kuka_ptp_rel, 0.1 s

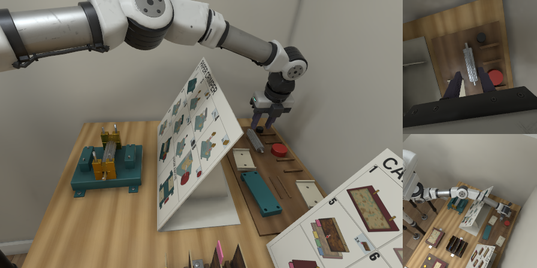R joints -19 101 138 40 60 72 -92, 944 121 95, 4 25 -97, 98 -21 -2, 39. Torso joints 682. Base. Camera 501 -381 480, 35 75 -57, 92 -38 7

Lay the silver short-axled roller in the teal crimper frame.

PTP_REL {A1 0.24, A2 -1.10, A3 0.12, A4 -0.49, A5 0.35, A6 -0.64, A7 -0.18}
